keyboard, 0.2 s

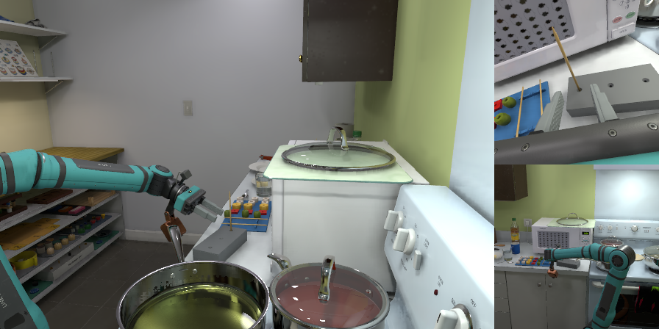R -104 406 1041, 86 43 -28, -33 4 -94, 42. Base. Camera 491, 0 23 97, 100 2 0

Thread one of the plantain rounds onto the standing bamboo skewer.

> f1 w9 i4 e7 j1
